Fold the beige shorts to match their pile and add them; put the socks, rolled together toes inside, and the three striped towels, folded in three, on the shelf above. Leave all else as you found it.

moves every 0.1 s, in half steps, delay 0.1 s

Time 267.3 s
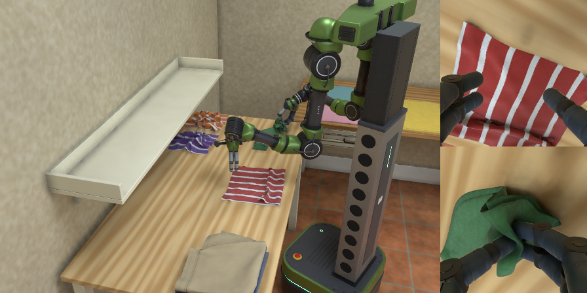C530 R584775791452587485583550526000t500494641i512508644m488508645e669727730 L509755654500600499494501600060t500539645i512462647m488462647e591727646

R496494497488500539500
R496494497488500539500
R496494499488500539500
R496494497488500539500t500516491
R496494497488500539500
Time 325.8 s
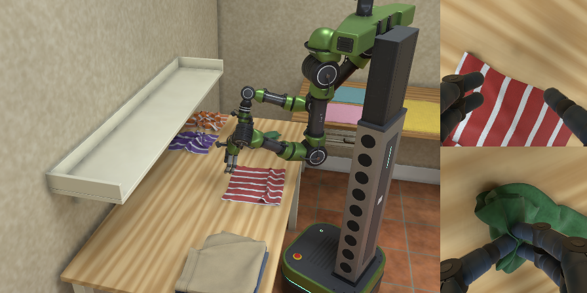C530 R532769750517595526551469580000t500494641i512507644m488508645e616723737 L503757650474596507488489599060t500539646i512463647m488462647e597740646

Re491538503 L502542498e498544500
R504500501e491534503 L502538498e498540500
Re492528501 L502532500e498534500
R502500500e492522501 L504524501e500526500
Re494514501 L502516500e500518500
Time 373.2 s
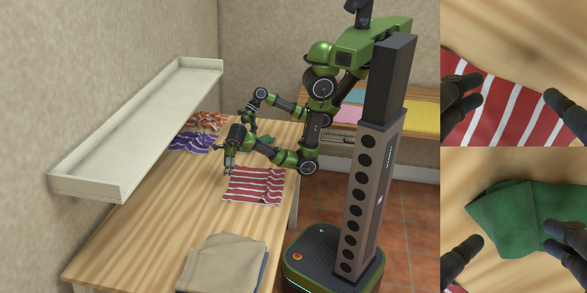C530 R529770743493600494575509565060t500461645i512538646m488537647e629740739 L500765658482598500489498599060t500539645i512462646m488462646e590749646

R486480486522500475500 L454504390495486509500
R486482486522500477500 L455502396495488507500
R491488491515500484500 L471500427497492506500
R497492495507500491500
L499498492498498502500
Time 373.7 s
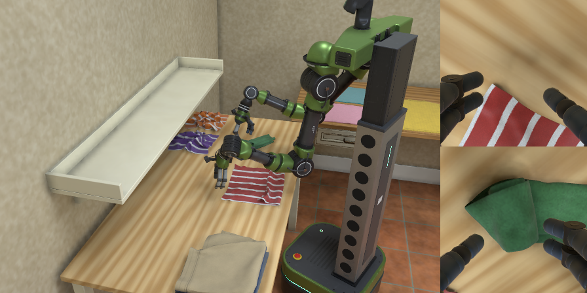C530 R526766741510599509575486565060t500461645i512538646m488537647e616733737 L491767636478597497480499598060t500539645i512462646m488462646e583749642

R504498501
hold
hold
hold
R498510502500514500500t500492500i500509500m500509500
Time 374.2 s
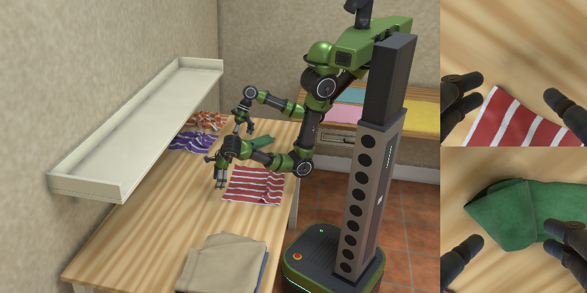C530 R526766741510599509575486565060t500461645i512538646m488537647e616733736 L491767636477597496479500598060t500539645i512462646m488462646e583749642

R493520505502526498500t500484500i500516500m500516500
R495530503502524498500t500486500
R498532502
R502536500
R502536500500500500500
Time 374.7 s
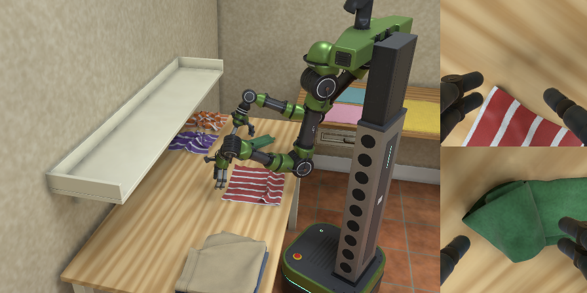C530 R525772741513599509582484555090t500446646i512553646m488553647e616733736 L491767636477597496479500598060t500539645i512462646m488462646e583749642

R502534500
R504532501
R502530500
R504528501
R502518500
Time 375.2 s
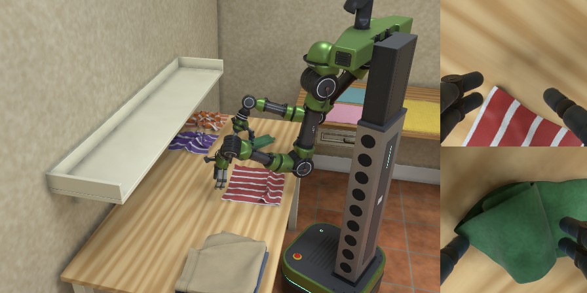C530 R525780742513599509582484555091t500446646i512553646m488553647e617734736 L491767636477597496479500598060t500539645i512462646m488462646e583749642

hold
hold
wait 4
R504496501
hold
hold
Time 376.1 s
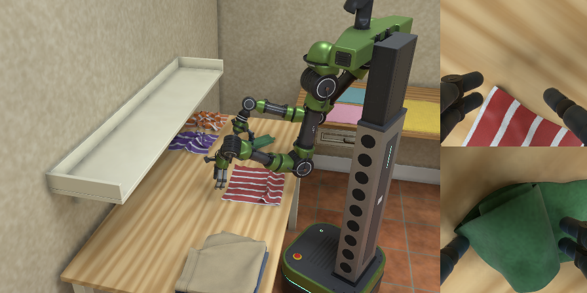C530 R525781742513599509582485555091t500446646i512553646m488553647e618734736 L491767636477597496479500598060t500539645i512462646m488462646e583749642

hold
R504500501500500498500i500499500m500499500
Rt500504500i500496500m500497500
R502500500501500496500t500503500
R502498500503500496500
R504496501503500496500t500507500i500495500m500494500
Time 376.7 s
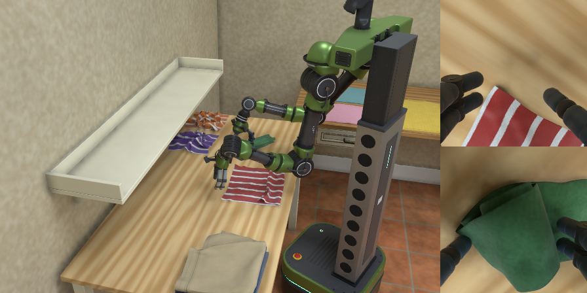C530 R525781742515598509582482555085t500448646i512550646m488551647e617734736 L491767636477597496479500598060t500539645i512462646m488462646e583749642

Rt500505500i500494500
R504496501503500496500t500505500m500495500
Rt500505500i500494500m500495500
R504498503503500496500t500505500m500495500
R504500503503500496500t500505500i500495500m500495500
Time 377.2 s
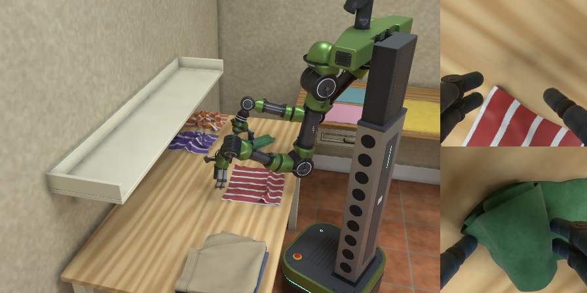C530 R526781742517598511581479554070t500456646i512542646m488543646e616733736 L491767636477597496479500598060t500539645i512462646m488462646e583749642

Rt500505500i500496500m500495500
R504498501503500496500m500497500
Rt500508499i500494500m500494500
R504498501503500496500t500512498i500490499m500491499
R504498501t500512498i500490499m500490499
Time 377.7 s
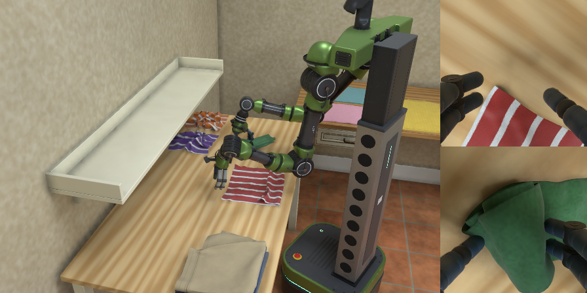C530 R526781742520597513581477554057t500463645i512537646m488537647e615733735 L491767636477597496479500598060t500539645i512462646m488462646e583749642

R504498501503500496500t500510499i500490499m500490499
R504498501t500509499i500492499m500491499
R504498501503500496500t500508499i500492499m500492499
Rt500507499i500493499m500493499
R504498501503500496500t500506499i500494499m500494499
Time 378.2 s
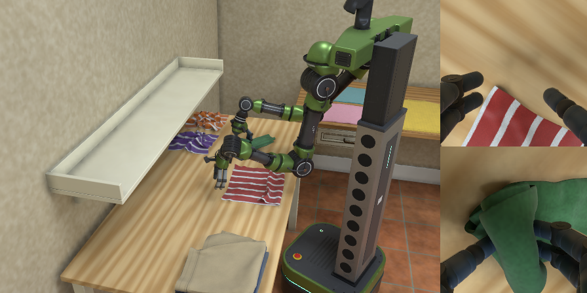C530 R526781742522596514580473554028t500478643i512523645m488524645e614732735 L491767636477597496479500598060t500539645i512462646m488462646e583749642

R504498503503500496500i500495500m500495500
R504498503503500496500t500504500i500496500m500495500
R504500501503500496500t500504500i500495500m500495500
R504500501t500505499m500495499
R504500501502500498500t500505499i500495499m500495499
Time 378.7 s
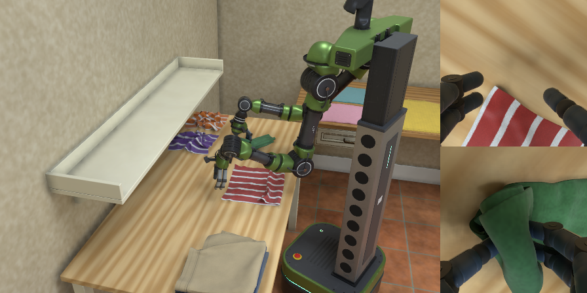C530 R527781743525595516579470553016t500484643i512516645m488517645e613731735 L491767636477597496479500598060t500539645i512462646m488462646e583749642

R504500501503500496500t500505499i500495499m500495499
R504500501503500496500
R504498501503500496500t500504499i500496499
R504498501t500505499i500496499m500496499
R504500501502500498500
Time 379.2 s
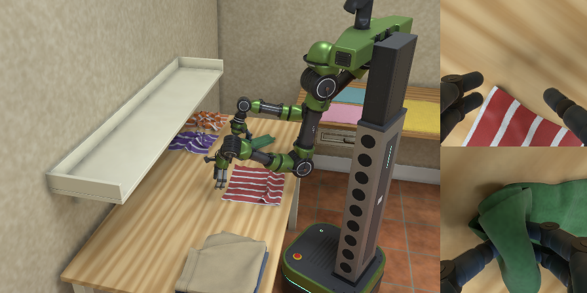C530 R527781743528594518579467552010t500487643i512514645m488514645e612730735 L491767636477597496479500598060t500539645i512462646m488462646e583749642

R504500501502500498500i500495499
Rm500496499
Rt500505498m500495499
Ri500495499
hold
hold
Rm500495499
hold
Rt500506498i500494498
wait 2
R504494503492500511500
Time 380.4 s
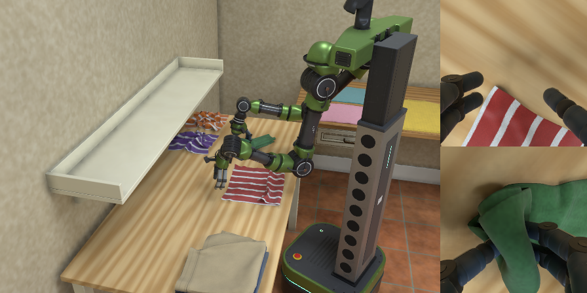C530 R527781743528594519578466552009t500487643i512513645m488513645e611730734 L491767636477597496479500598060t500539645i512462646m488462646e583749642

R506490503487500520500
R508486503482500528500
R510484503481500529500
R507484505479500529500
R508484503481500529500m500495498
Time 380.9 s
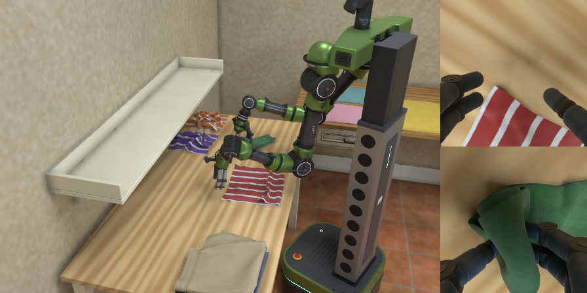C530 R528779743515598510582483554009t500487643i512513645m488513645e619735736 L491766636477597496479500598060t500539645i512462646m488462646e583749642

R506486503481500529500
R508486503481500529500
R509488505479500531500
R509490505477500533500
R511490506476500535500
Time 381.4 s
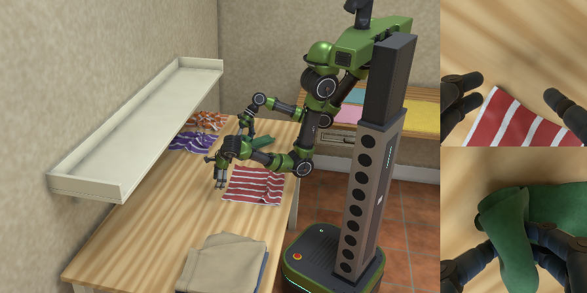C530 R528776744492600495583510555009t500487643i512512645m488512645e630741738 L491767636477597496479500598060t500539645i512462646m488462646e583749642

R511490506476500535500
R511490506476500535500
R509490505476500535500
R509492507476500535500
R511492506476500535500
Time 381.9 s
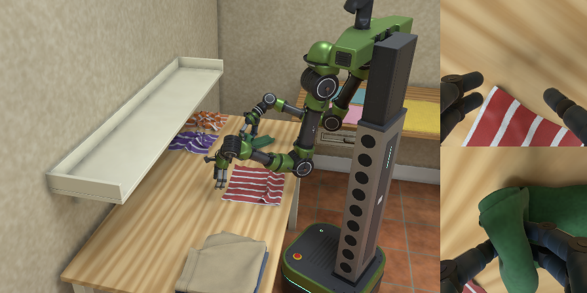C530 R529774744464590476575544550008t500487644i512512645m488512645e644746739 L491767636477597496479500598060t500539645i512462646m488462646e583749642

R511494506476500535500
R511496506476500535500
R511498508476500535500
R513500506476500535500
R513500508478500535500
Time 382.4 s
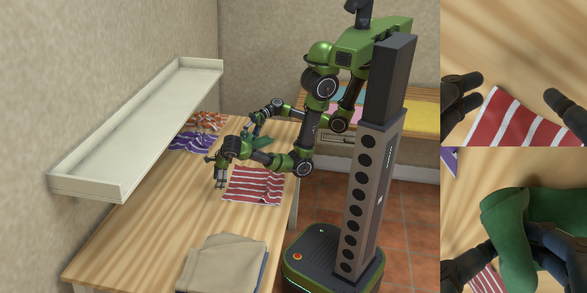C530 R531773745444574462561568541008t500487644i512512645m488512645e651748738 L491767636477597496479500598060t500539645i512462646m488462646e583749642

R511500506478500535500
R511498506476500535500
R511500508479500531500
R519510511
R522520514497500504500
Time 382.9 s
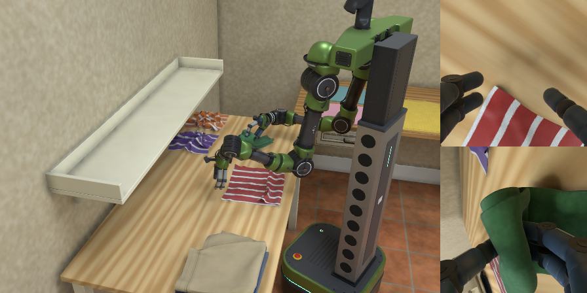C530 R533772747428549451541587527008t500487644i512512645m488512645e655748737 L491767636477597496479500598060t500539645i512462646m488462646e582749642

R521522511508500489500
R511518506513500480500
R506514501516500474500
R504512501516500474500
R504506501513500482500
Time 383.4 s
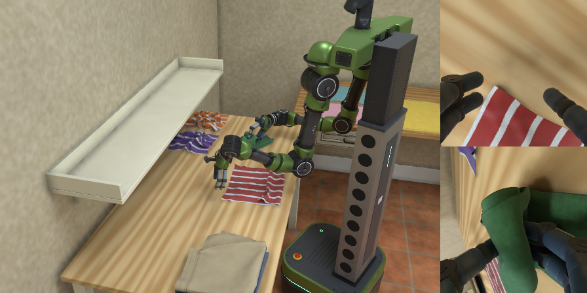C530 R536777748433558455549581532008t500487643i512512645m488512645e656749737 L491766636477597496479500598060t500539645i512462646m488462646e583749642

hold
hold
R502498500
hold
R500500500502500498500
R500500498508500489500
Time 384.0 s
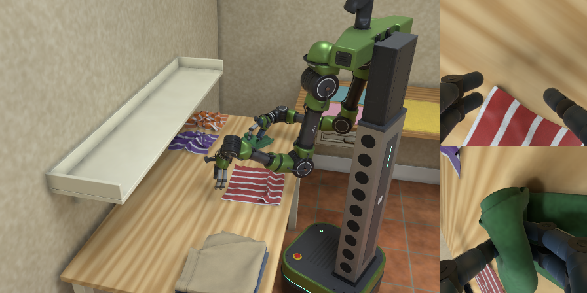C530 R536778749437564457554576536008t500487643i512512645m488512645e656749737 L491767636477597496479500598060t500539645i512462646m488462646e583749642

R496500497513500480500
R497500495516502474500
R495502495518502472500m500496499
R498500500518502472500t500503499i500498500m500499500
R502498502518500474500t500496501i500504501m500504501
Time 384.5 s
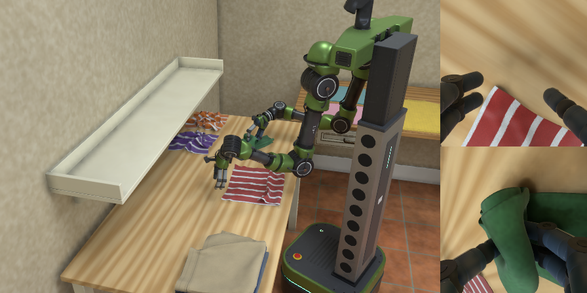C530 R535779748449580467566561544008t500487643i512512645m488513645e653748737 L491767636477597496479500598060t500539645i512462646m488462646e583749642

R506498503516500476500t500491502i500508501m500508501
R508496501515500480500t500492502i500507501m500507501
R506496503513500482500t500489502i500509501m500509501
R508496503511500483500t500494500i500505500m500505500
R506498503508500485500t500494500i500506500m500506500
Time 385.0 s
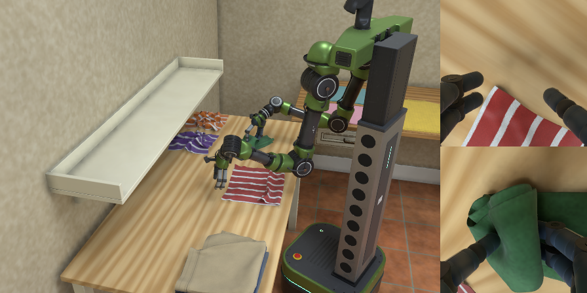C530 R536779749463590476575544549031t500475646i512523647m488523647e649747738 L491767636477597496479500598060t500539645i512462646m488462646e583749642

R508498503508500487500t500498500
R507498505508500489500t500496500i500505500m500505500
R507498505507500491500i500504500m500504500
R508498503505500493500t500495500i500505500m500505500
R508498503505500493500
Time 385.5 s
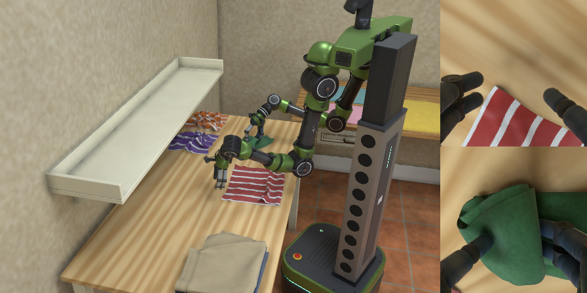C530 R537779750471594481578535552042t500470646i512529647m488529647e647747738 L491767636477597496479500598060t500539645i512462646m488462646e583749642

R508498503505500493500t500495500i500505500m500505500
R508498503505500493500
R508498503505500493500t500495500i500505500m500505500
R508498503
R508498503503500494500t500495500i500505500m500505500
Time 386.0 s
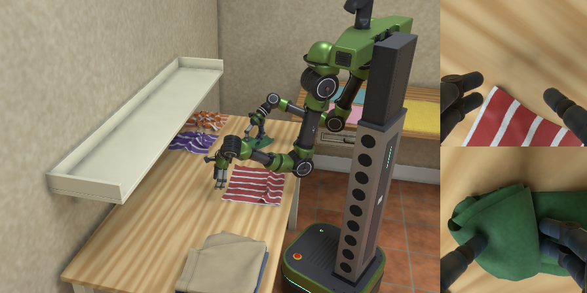C530 R539779751476596485580528553055t500463646i512535647m488535647e646746739 L491767636477597496479500598060t500539645i512462646m488462646e583749642

R508498503503500496500
R506498503503500496500
hold
hold
hold
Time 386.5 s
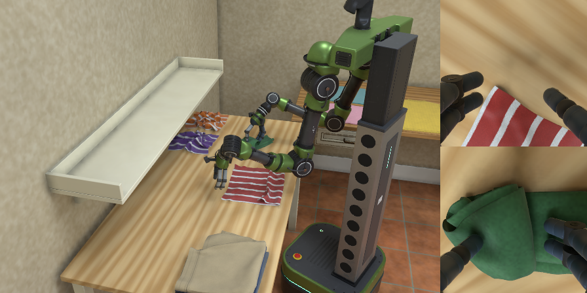C530 R539779751479597486581526553061t500460646i512538647m488538647e645746739 L491767636477597496479500598060t500539645i512462646m488462646e583749642

R502486500503498496500t500498500i500503500m500503500
R502474498505498491500
R502464498508498487500i500502500m500502500
R502464498510500485500t500497500i500503500m500503500
R495462493511500483500
R487462490513500482500
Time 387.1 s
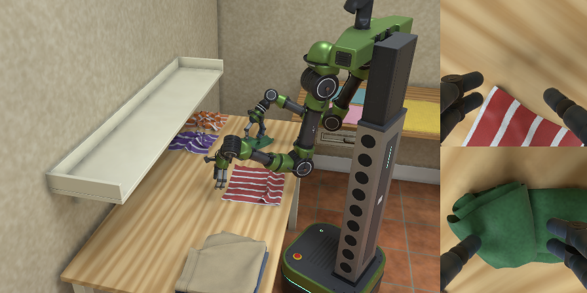C530 R539774751485598490582518555066t500458646i512541647m488541647e641745739 L491767636477597496479500598060t500539645i512462646m488462646e583749642

R484464487513500480500
R484466487513500480500
R489476490
hold
hold
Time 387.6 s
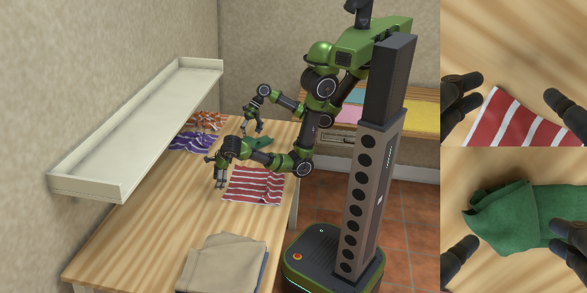C530 R536767749499600499583501556070t500456646i512543647m488543647e630741739 L491767636477597496479500598060t500539645i512462646m488462646e583749642

R504498501500500500500
R502498500
Rt500496500i500504500m500504500
R497500495503500494500t500487500i500513500m500512500
R493500493507500491500t500481500i500518500m500518500
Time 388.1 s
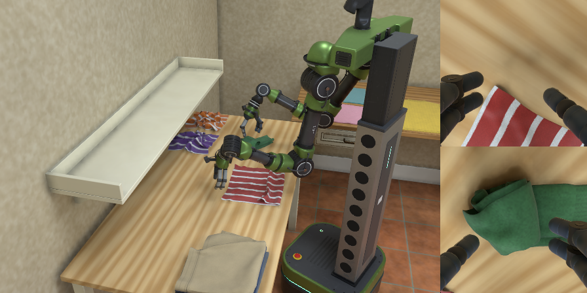C530 R536766749500600500583500556071t500455646i512544647m488544647e630741739 L491767636477597496479500598060t500539645i512462646m488462646e583749642

R491500491508500487500t500485500m500515500
R489500490508500487500
R489502490508500487500
R491504491508500489500
R495512493507500493500i500501500
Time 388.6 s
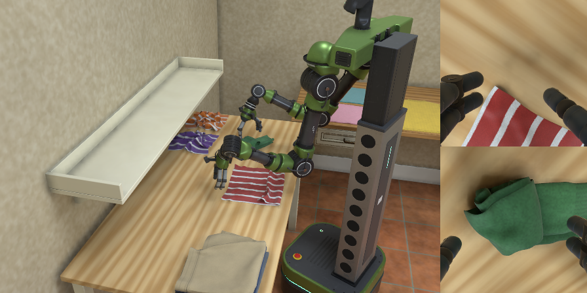C530 R534767747509599505583490555107t500437646i512561647m488562647e624738738 L491767636477597496479500598060t500539645i512462646m488462646e583749642

R499520496
R500526498
R502528500
R502530500
R502530500
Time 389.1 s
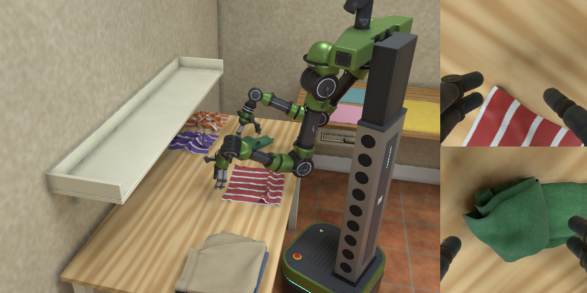C530 R533772746512599508582485555108t500437646i512562647m488562647e623737737 L491767636477597496479500598060t500539645i512462646m488462646e583749642

R502530500
R502530500
R502528500
R504528501
R504518501
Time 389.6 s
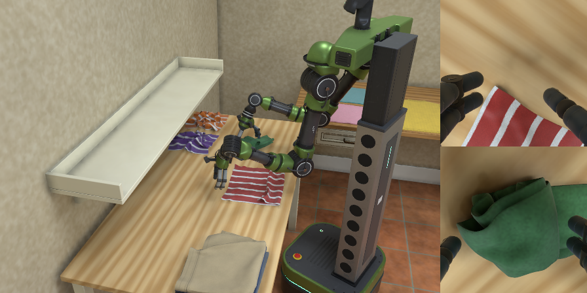C530 R533779746512599508582485555108t500437646i512562647m488562647e624738737 L491767636477597496479500598060t500539645i512462646m488462646e583749642

hold
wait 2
Rt500503500i500498500m500498500
R502498500500502500500
R504498501500502498500i500498500m500498500
hold
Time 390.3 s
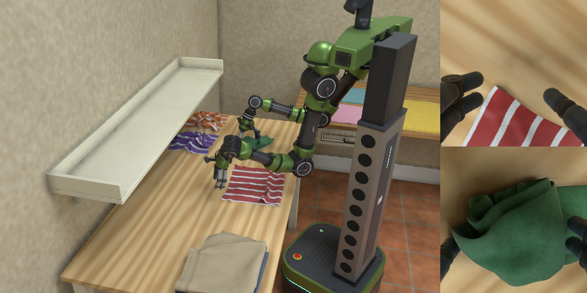C530 R533781746512599508582485555105t500439646i512561647m488560647e625738737 L491767636477597496479500598060t500539645i512462646m488462646e583749642

R504496501503500496500t500506501i500495501m500495501
R504496501t500510501i500492501m500492501
R504496501503500496500t500512501i500491501m500491501
R506498501503500496500t500502499i500496499m500496499
R506498501t500501499i500498499
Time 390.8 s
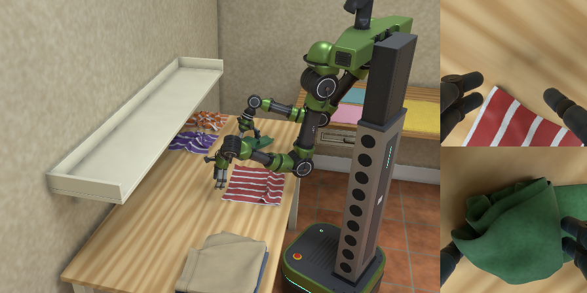C530 R533781746515598510582482554085t500450647i512552648m488552648e624738737 L491767636477597496479500598060t500539645i512462646m488462646e583749642

R506498503503500496500t500501499i500498499m500498499
Rt500503500i500496500m500496500
R504498501503500496500t500504500i500495500m500495500
R504498501t500504500i500495500m500495500
R506496501503500496500t500504500i500495500m500495500
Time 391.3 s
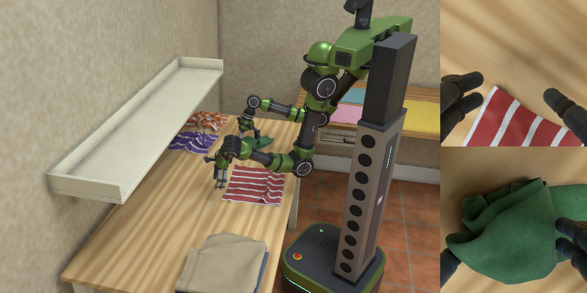C530 R534781747517598511582479554079t500452646i512547647m488548647e623737737 L491767636477597496479500598060t500539645i512462646m488462646e583749642

Rt500504500i500495500m500495500
R506498503503500496500t500504500i500495500m500495500
Rt500504500i500495500m500495500
R504498503503500496500t500505500i500495500m500495500
R504498501t500505500i500495500m500495500
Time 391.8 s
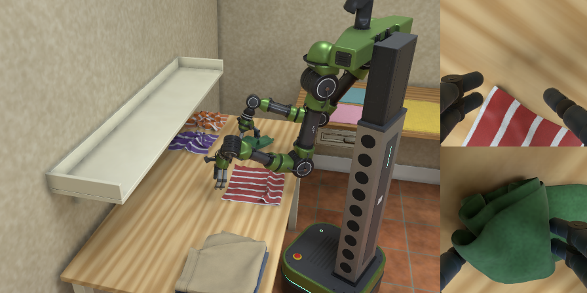C530 R535780747520597513581476553066t500458646i512541647m488541647e622737737 L491767636477597496479500598060t500539645i512462646m488462646e583749642

R504498501503500496500t500505500i500495500m500495500
R506498501t500505500i500495500m500495500
R506498503503500496500t500505500i500495500m500495500
Rt500505500i500495500m500495500
R504500503503500496500t500503499i500498499m500498499
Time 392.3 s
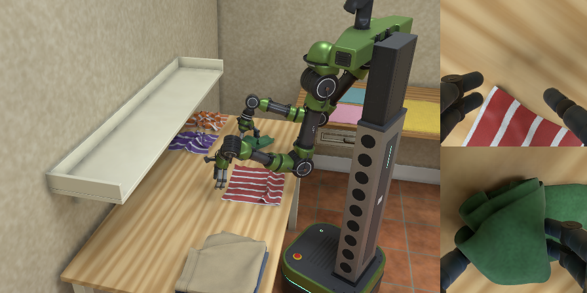C530 R535780748522596515581473553052t500465646i512534647m488534647e621736737 L491767636477597496479500598060t500539645i512462646m488462646e583749642

Rt500508498i500494499m500494499
R506500501503500496500t500511497i500491498m500491498
Rt500511498
R506498503503500496500t500509498i500492499m500492499
R506498503t500507499i500494499m500494499
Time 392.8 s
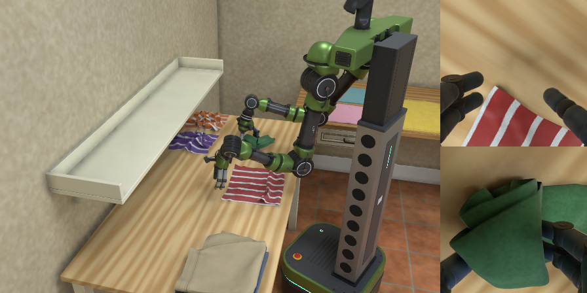C530 R536781748525596516580471552033t500476643i512525645m488525645e621736736 L491767636477597496479500598060t500539645i512462646m488462646e583749642

R506500503503500496500t500506500i500494500m500494500
Rt500505500i500495500m500495500
R504500501503500496500t500505500i500495500m500495500
R504498501t500505499i500494499m500495499
R506498503503500496500t500505499i500494499m500495499
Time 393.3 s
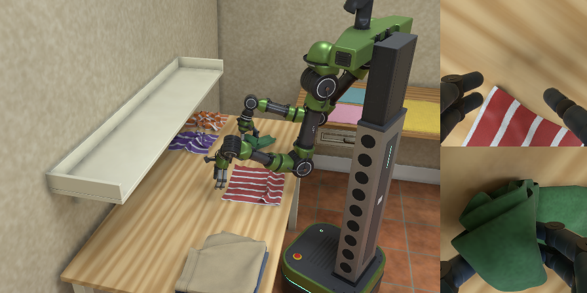C530 R536781748527595518579467552017t500484643i512518645m488518645e620736736 L491767636477597496479500598060t500539645i512462646m488462646e583749642

Rt500505499i500494499m500495499
Rt500505499m500495499
Ri500495499
Rt500506498m500495499
Ri500494498
Rm500495499
hold
Rm500495499
hold
hold
Rt500506498
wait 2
R504494501494500511500
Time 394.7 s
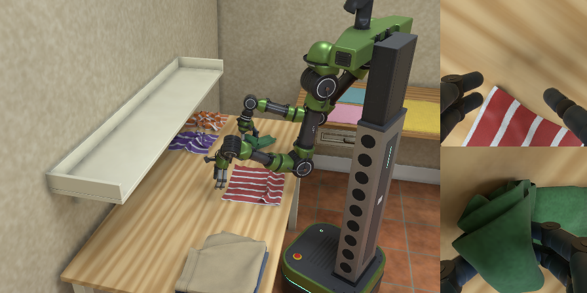C530 R537781749529594519579466552012t500486643i512515645m488514645e619735736 L491767636477597496479500598060t500539645i512462646m488462646e583749642

R506490501487500520500
R510486502482500528500
R510486502481498529500
R510486502481500529500
R508486501481500529500
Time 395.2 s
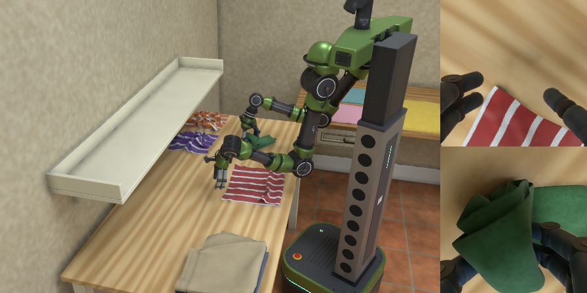C530 R537779749512599509582485555012t500486643i512515645m488514645e629740738 L491766636477597496479500598060t500539645i512462646m488462646e583749642

R508486501479500529500i500494499
R508486501479498529500
R510488503479500531500
R512488504479500533500t500507498m500495498
R512490504476500535500
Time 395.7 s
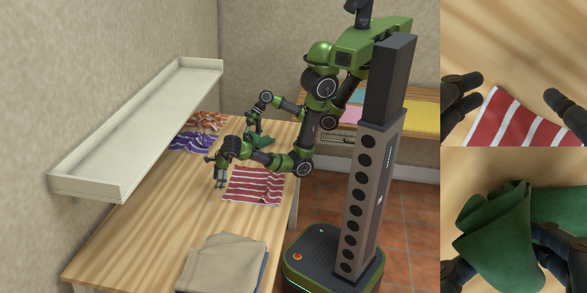C530 R538776749492600495583510555012t500486644i512514646m488514645e638744739 L491767636477597496479500598060t500539645i512462646m488462646e583749642

R512490504476500535500i500494498
R512490504476500535500m500495499
R512490504476500535500
R512490504476500537500t500508497
R512490504476500537500
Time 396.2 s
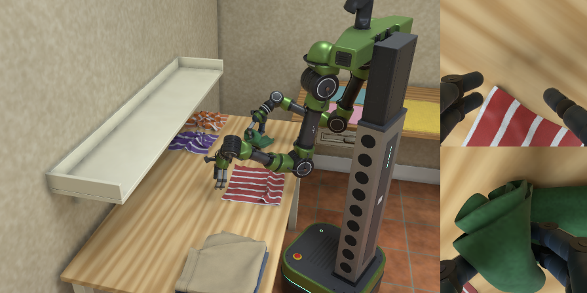C530 R539774749466591477576541551011t500485644i512514645m488513645e650747738 L491767636477597496479500598060t500539645i512462646m488462646e583749642

R512494504476500535500
R512498504476500535500m500495498
R514500504476500535500
R514500504478500535500
R514500504479502533500
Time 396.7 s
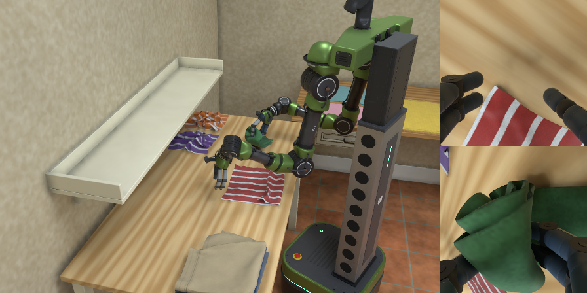C530 R541772749442571461559570540011t500486644i512514645m488513645e660749735 L491767636477597496479500598060t500539645i512462646m488462646e582749642

R512498504477502533500
R512500504477500533500
R511502506479500533500
R517510509487500520500
R521520511497500504500
